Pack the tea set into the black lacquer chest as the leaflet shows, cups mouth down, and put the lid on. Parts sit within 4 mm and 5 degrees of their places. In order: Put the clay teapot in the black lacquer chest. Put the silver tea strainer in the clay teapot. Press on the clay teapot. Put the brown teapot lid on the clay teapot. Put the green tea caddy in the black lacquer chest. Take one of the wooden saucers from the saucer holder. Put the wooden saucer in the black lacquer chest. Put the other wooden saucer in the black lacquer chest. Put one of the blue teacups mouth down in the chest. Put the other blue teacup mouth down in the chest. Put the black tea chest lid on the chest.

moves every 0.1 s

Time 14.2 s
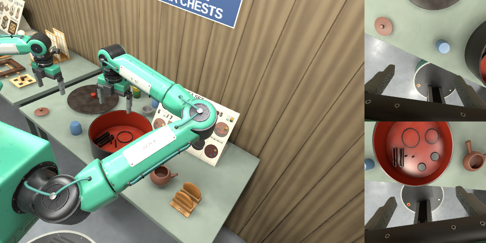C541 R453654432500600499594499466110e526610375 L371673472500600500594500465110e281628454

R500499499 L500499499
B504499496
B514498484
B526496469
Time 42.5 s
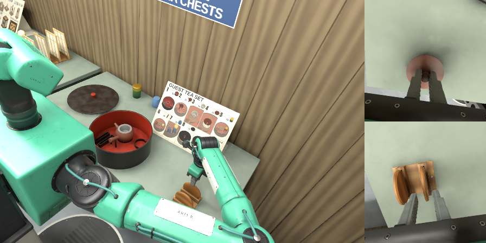C541 R542706389499600500558501582028e555636297 L333730500500600500581500442014e268642444

L507474497e498503496
L519469493e502505501
L533469489
L543473487
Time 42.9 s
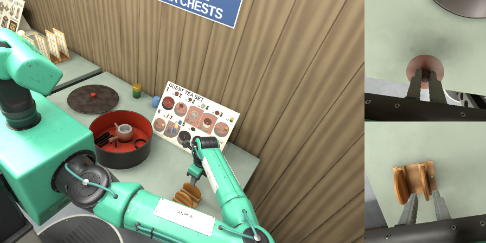C541 R541706389499600500558501582028e555636297 L344717497500600500581500442014e268644445

L546478486
L547481485
L548482484
L549483484
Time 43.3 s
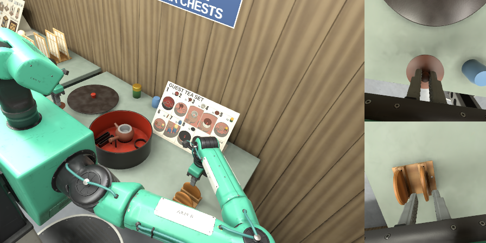C541 R542706389499600500558501582028e556636298 L362710492500600500581500442014e276644460

L549484485
L549484484
Re500499501 L549484484e542494541
L549484484
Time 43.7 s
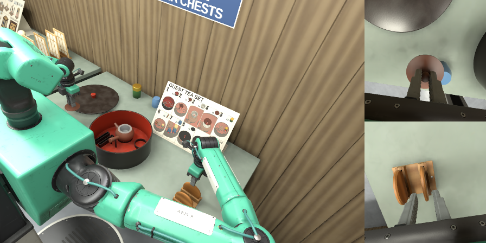C541 R542706389499600500558501582028e555636297 L386703486500600500581500442014e292643479

L548485485
L549486484
L549487484
L549488484e559490526
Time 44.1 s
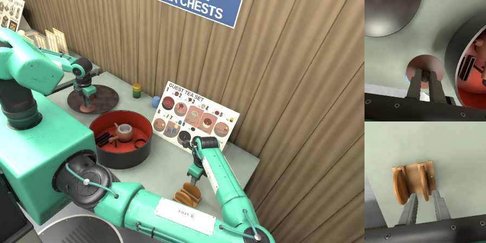C541 R542706389499600500558501582028e555635297 L408698480500600500581500442014e314639494

L549489484
L550491484
L550493484
L549498484
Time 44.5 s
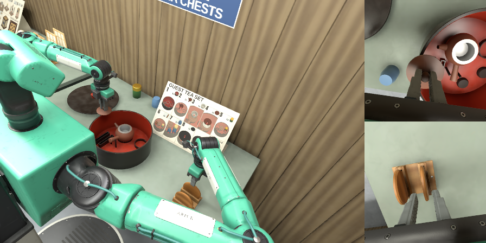C541 R542706389499600500558501582028e555637297 L430694474500600500581500442014e340636503

L549501484
L547506485
L542511487e549502500
L531519490
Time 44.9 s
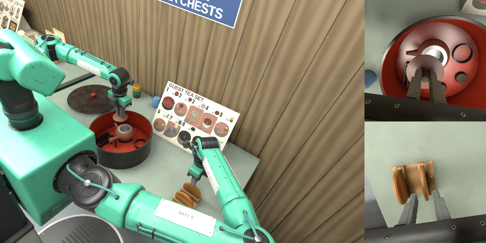C541 R542706389499600500557501582028e555636297 L450698469500600500581500442014e363636506

L520524494
L509522497
L501516500
L498508500
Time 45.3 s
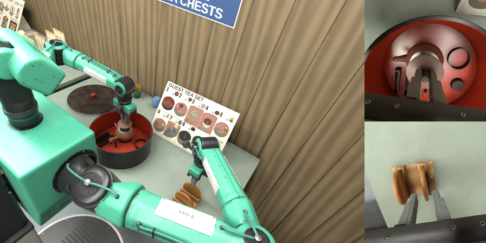C541 R542706389499600500558501582028e555636297 L454706468500600499581500442014e370641505

L498502500
hold
hold
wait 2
L497499500
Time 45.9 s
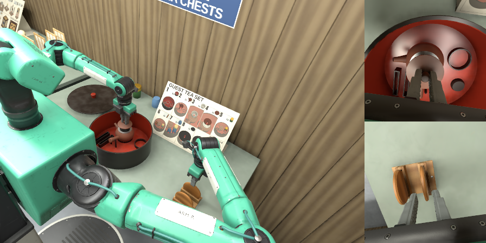C541 R542706389499600500558501582028e555636297 L454707468500600500581499442014e370641505

hold
hold
hold
L499504500
L499508500
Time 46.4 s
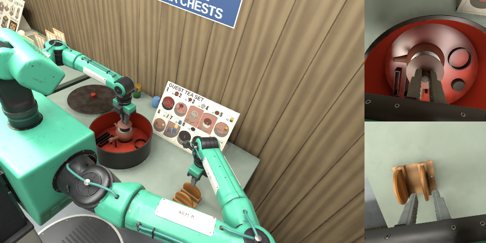C541 R542706389499600500558501582028e555636297 L454707468500600500581499442014e370642505

L499510500
L499511500
L499510500
L499507499
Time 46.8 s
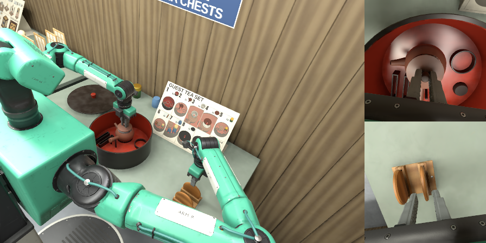C541 R542706389499600500558501582028e555636297 L454713468500600499581500442014e370644505

L499505499501500500500
L499505500
hold
hold
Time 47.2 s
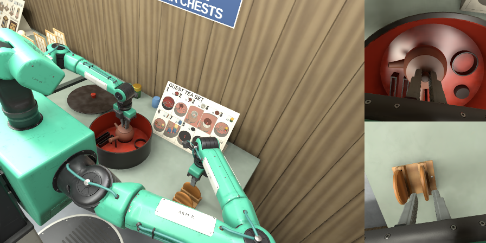C541 R542706389499600500558501582028e555636297 L454715468500600500581500442014e371645505

L498500500
hold
L498500499500500500516
hold
hold
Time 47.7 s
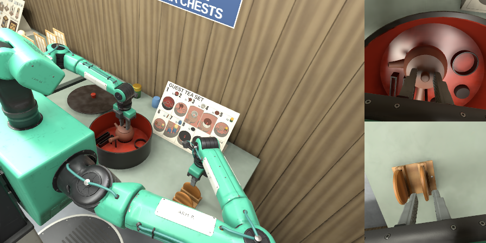C541 R542706389499600500558501582028e555636297 L454715468500600500581500442030e370646505

L499499500
L499497500
L499486500
Re501500502 L499474503e498485500
L500466514e493480501
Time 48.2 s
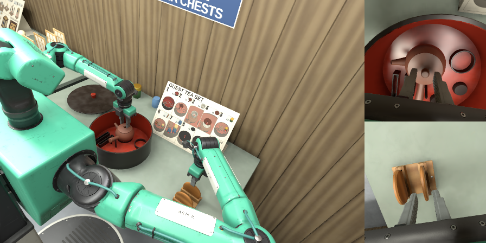C541 R542706389499600500557501582028e555636297 L454709469500600500581500442030e370642505

Re501502501 L500465528
L500474541
L500487549
L501496553
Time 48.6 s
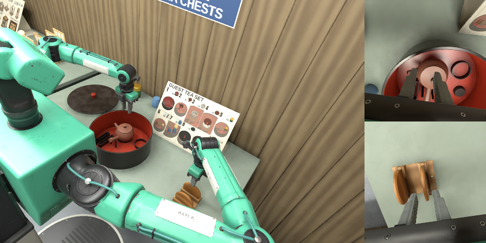C541 R542706388499600500558501582028e555636297 L454699485500600500581500442030e364638506

L501501553e495500500
L501502553500500500500
L501502553500500500540
L501503553501500499540
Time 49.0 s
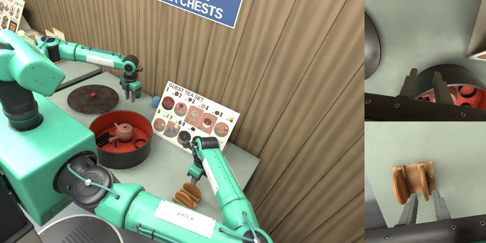C541 R542706389499600500558501582028e555637297 L455700508500600499581500442036e362638506

L501504553501500499540
L501504553501500500523e512502500
Re501496502 L502503552e515500499
L502503552
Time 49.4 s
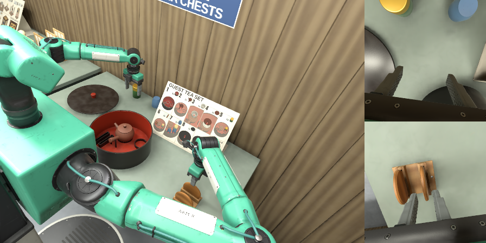C541 R542706389499600500558501582028e555636297 L455702531500600500581500442081e366639506

L502505553
L502503553
L501504551
L502505546
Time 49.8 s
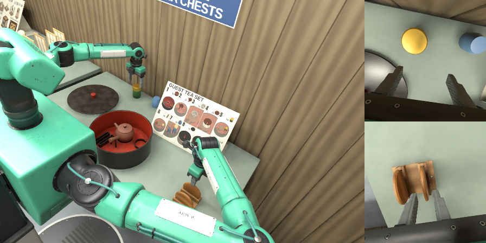C541 R542706389499600500558501582028e555636297 L455704555499600499581500442081e377642505

L502508538
L501510524
L500510512
L499506505
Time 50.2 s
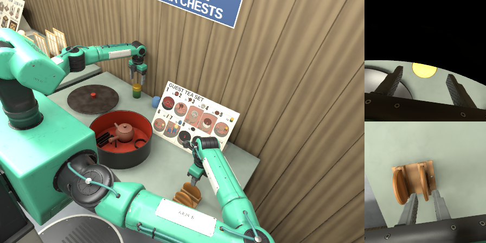C541 R542706389499600500558501582028e555636297 L456708567499600500581501442081e389646502

hold
hold
hold
hold
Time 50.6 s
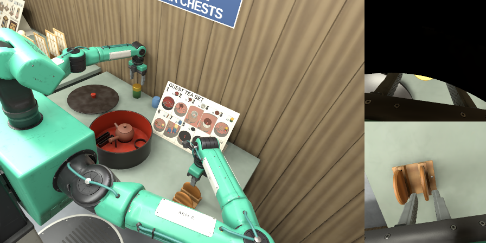C541 R542706389499600500558501582028e555636297 L456709567499600500581501442081e390646502

hold
L499499498
hold
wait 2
L497509498500500499500
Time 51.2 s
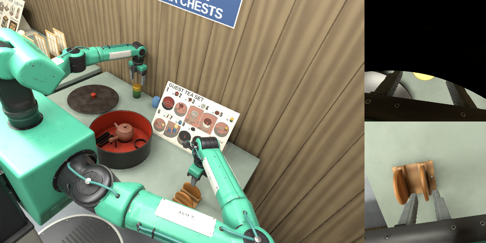C541 R542706389499600500558501582028e555636297 L456708567499600500581501442081e389646502

L497519497e500507499
L497525497
L498523499500500499500
L498520499
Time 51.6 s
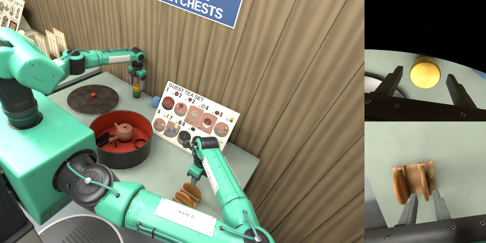C541 R542706389499600500558501582028e555636297 L455718566500600500581500442081e388650502

L499513499
hold
L499501499500500500500
hold
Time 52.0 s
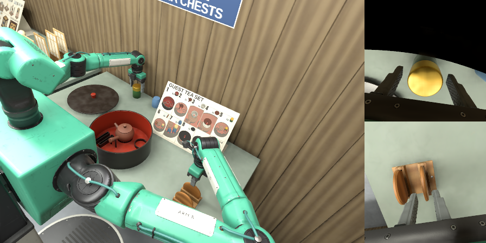C541 R542706389499600500558501582028e555636297 L455722566500600500581500442081e389652501

L498499499500500500461
hold
hold
hold
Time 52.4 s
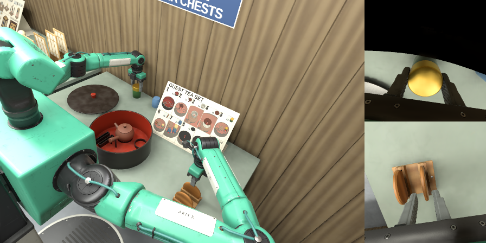C541 R542706389499600500558501582028e555636297 L455722566500600500581500442055e389652501

hold
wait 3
R498507500501500499500 L499486497
R497516500 L499472493
R497520499 L501462482
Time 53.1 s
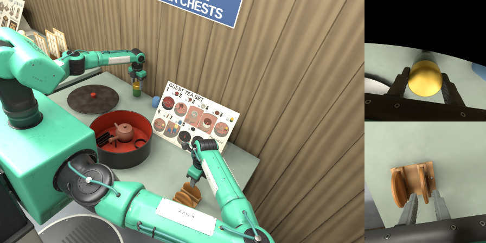C541 R541709389500600500557500582028e555637297 L455717565500600500581500442055e387649502

R498520499 L503460469500501500500
R499516499e502503505 L505465459499503500500e479480505
R499511499500500500472e502501506 L506471453499505500500e482482504
R499504500 L506476449499506500500e487487503
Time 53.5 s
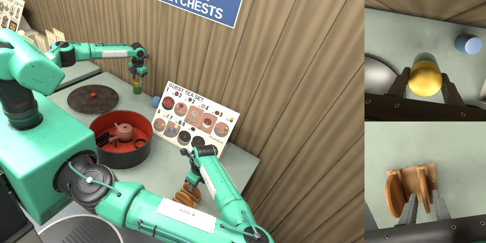C541 R541717388500600500557500582024e556638298 L458702549501600501579500438055e376641505

R499501500 L507479448499506500500e490488501
L507483447499505500500e496492501
L508483446499505501500e500494500
L508484446499505500500e501492499
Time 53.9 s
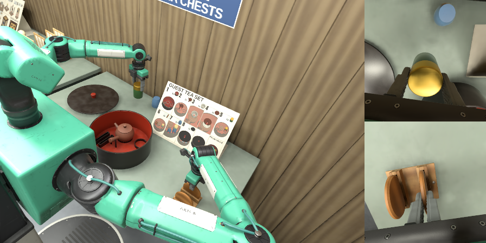C541 R541717389500600500557500582007e556637299 L463693527500600501573500432055e372636505

L507486446499505500500
L507486446500506500500
L508486446500506500500
L508489446499506501500
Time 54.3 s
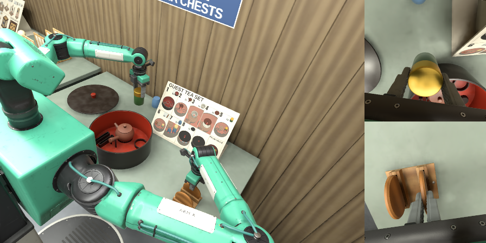C541 R541717389500600500557500582007e556639299 L466689507501600501568500427055e374633505

L508490445499505501500
L508492445499504500500e520492495
L508495445500504500500
L507501446500504500500
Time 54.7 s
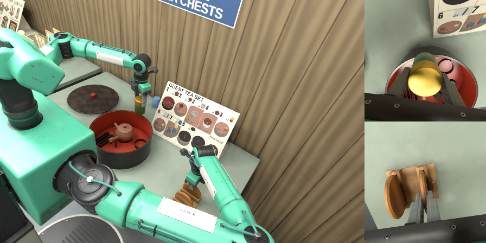C541 R541717389500600501557500582007e556638299 L472685481500600501562500422055e382630503

L507508448499505500500
L506519455499505500500
L505528464500504500500
L503534476
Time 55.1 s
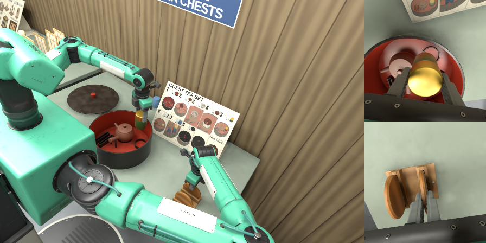C541 R541717389500600501557500582007e556638299 L475692461500600500557500418055e392633500

L502535485e511516497
L500536492
L500534495
L499527498
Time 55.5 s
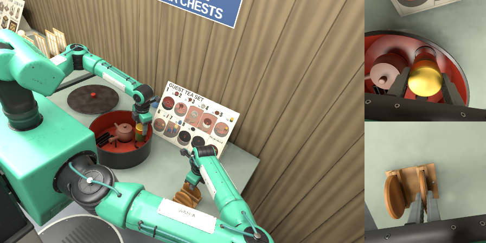C541 R541717389500600500557500582007e556639299 L476708457500600500557500418055e395641500

L499518499
L499508500
hold
hold
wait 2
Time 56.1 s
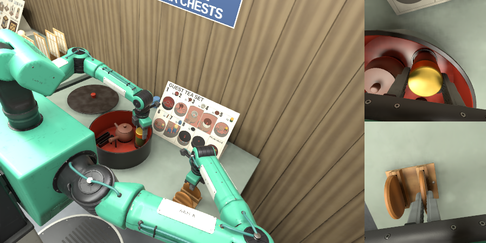C541 R541717389500600501557500582007e556639299 L476713456500600500557500418055e396644500

L499499501
hold
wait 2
L498499500
L497501500
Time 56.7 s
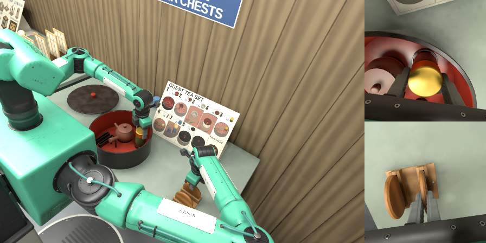C541 R541717389500600501557500582007e556639299 L476713457500600500557500418055e395644500

L498504500
L499505499
L499504499
L499503500
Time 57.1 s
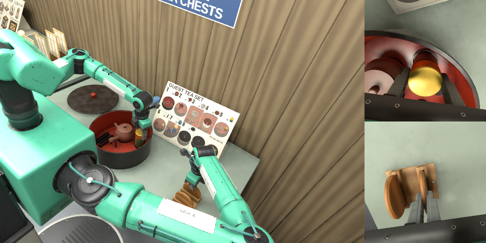C541 R541717389500600501557500582007e556639299 L476716457500600500557500418055e395646500

L498504500
L498504500
L499504500
L499504500
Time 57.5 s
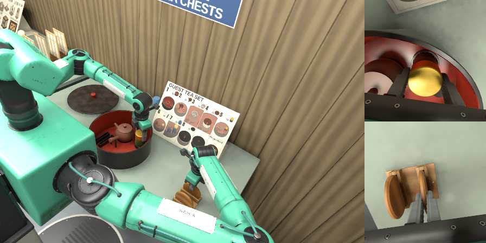C541 R541717389500600501557500582007e556639299 L476717457500600500557500418055e395647500

L499505499
L499504499
L499503500
hold
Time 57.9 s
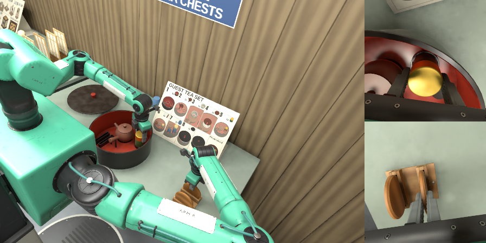C541 R541717389500600501557500582007e556639299 L476719457500600500557500418055e396648499

hold
L499499500
hold
hold
hold
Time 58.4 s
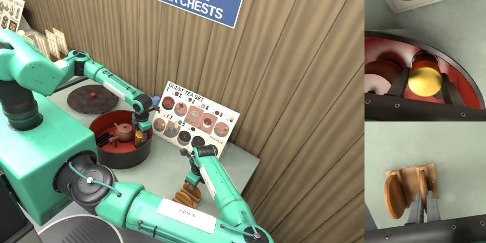C541 R541717389500600500557500582007e556639299 L476719457500600500557500418055e396648499

L499500500500500500511
hold
hold
hold
R499495499 L499495499
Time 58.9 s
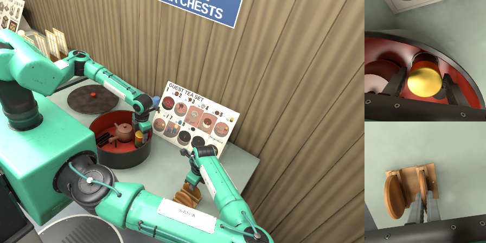C541 R541717389500600501557500582007e556639299 L476719457500600500557500418066e396648499

R499484499 L499484499
R498472500 L495473501
R495465502 L486465506
R489464505 L476463512
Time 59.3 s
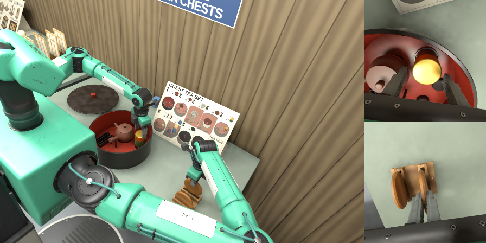C541 R541709388500600501558500582007e555638297 L475711457500600500557500418066e393643501

R483468510 L465469518e464483511
R476473515500496500500 L459477522e456484511
R469477519500488500500e508483529 L457482523
R464479522500482499500 L456485523
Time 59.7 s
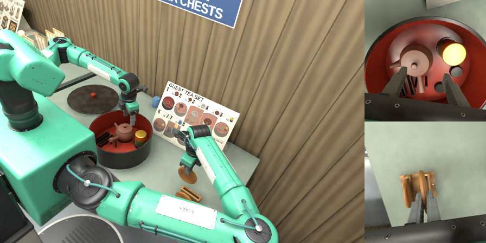C541 R531695395500600501551500586007e558632305 L458699466500600500557500418066e374636505

R460481525500479499500 L455485524
R457484527500479500500 L454487524
R456486528500481501500e504479553 L455487524
R455488528500482501500e501478555 L455487524500500500500
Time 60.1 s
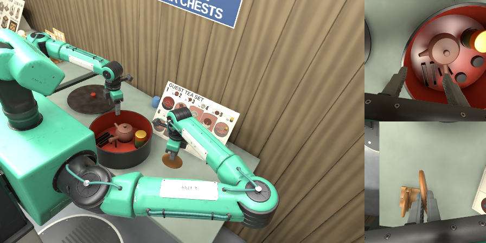C541 R513688406500600500523500597007e560623325 L438693476500600500557500418066e350635505

R455490528500482500500e498481558 L455486524
R456492528500483500500e494483558 L455486523
R456493528500483500500 L455486523
R455493528500483500500 L456487523
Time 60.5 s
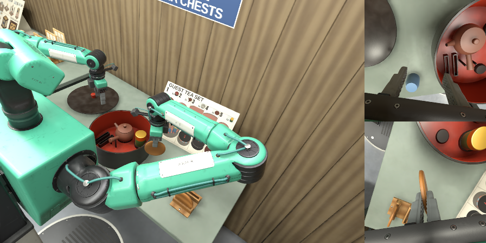C541 R494685418501600500496500600007e557615350 L419687486501600500557500418066e327634500

R455495528501482500500 L456487523
R456497528501482501500 L456487522
R457498528500483501500 L456486522e460502479
R456499528500483500500 L458487521e462500478
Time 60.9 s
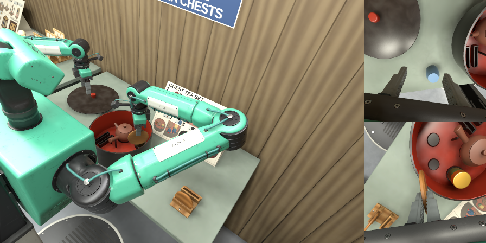C541 R474683430500600500470500595007e548612375 L399682495501600500557500418066e307636490

R456500528501482500500 L462491519500500500500
R456502528501482500500e470500547 L470496515
R457503528501482500500 L482502509
R458506527501482500500 L491505504
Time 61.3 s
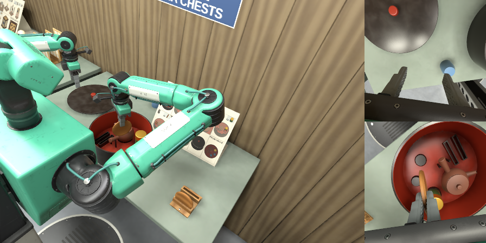C541 R454684442501600500446501584007e533612396 L386680502501600500557499418066e296638482

R458508527500481501500
R459511526500479501500 L500500499
R463516524501479500500
R468520520501483500500
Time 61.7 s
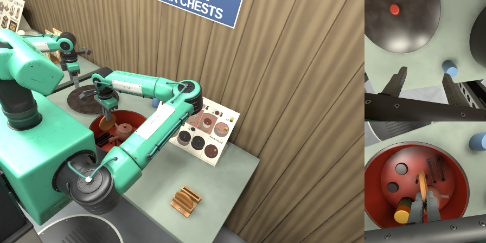C541 R436690453500600500423501564007e518617412 L385681503500600500557500418066e296638482

R475524516501491500500
R482527512
R488530508
R493529504
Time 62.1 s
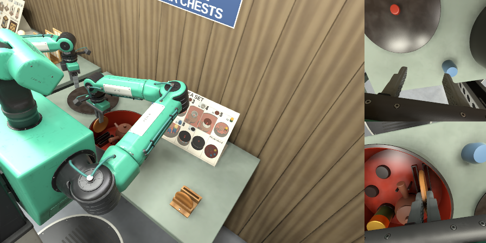C541 R426702459501600500418500557007e509625420 L385681503500600500557500418066e296638482

R498522501
R500514499
R501506499
hold
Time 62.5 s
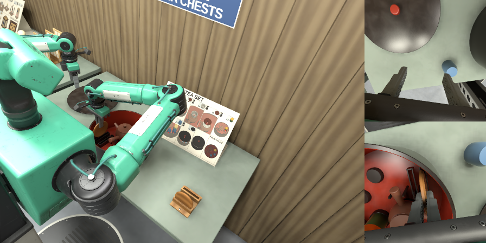C541 R426709460500600500418500557007e508629421 L385681503500600500557500418066e296638482

R500499498
hold
hold
hold
R501499498 L501499498
